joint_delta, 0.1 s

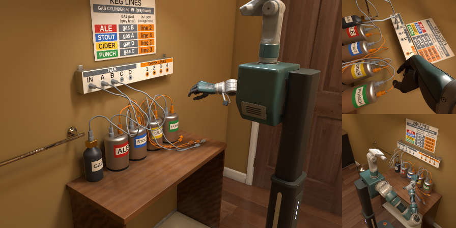R joints 19 59 -34 136 10 -34 14, 511 -99 332, 80 6 -59, 35 76 55, 12, tips 15 27 124, 16 66 126, 6 43 74, -10 41 66, -22 39 59. Torso joints 785. Base. Camera -442 1031 727, 67 -67 -32, -71 -71 1

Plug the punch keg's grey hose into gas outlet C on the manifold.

R478469487505462392501501t500500500i500499500m500500500r500500499l501500500
